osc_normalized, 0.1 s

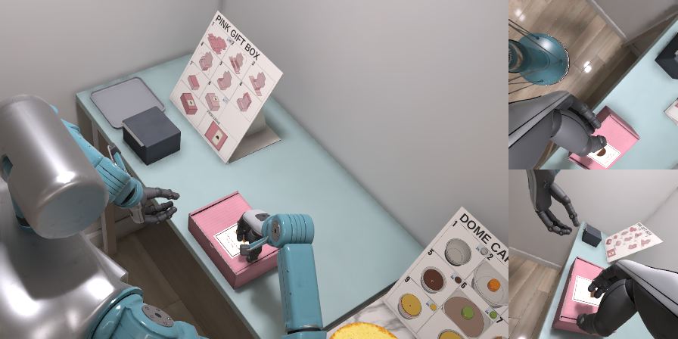R 471 -163 140, -11 8 -99, 60 80 0, 42, tips 14 18 123, 21 75 126, 3 74 126. L 434 28 171, 88 -34 -34, 32 -12 94, 15, tips 15 -32 125, 21 -61 125, 4 -62 125. Base. Camera -256 -575 1319, 58 34 -74, 61 -79 11

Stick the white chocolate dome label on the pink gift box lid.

[-0.056, -0.118, 0.051, 0.000, 0.000, 0.000, 0.13, 0.000, 0.006, 0.007, 0.000, 0.000, 0.000, 0.000, 0.000, 0.000, 0.000, 0.000, 0.000, 0.000, 0.000, 0.000, 0.69, 0.000, 0.000, 0.000, 0.000, 0.000, 0.000, 0.000, 0.000, 0.000, 0.000, 0.000, 0.000]
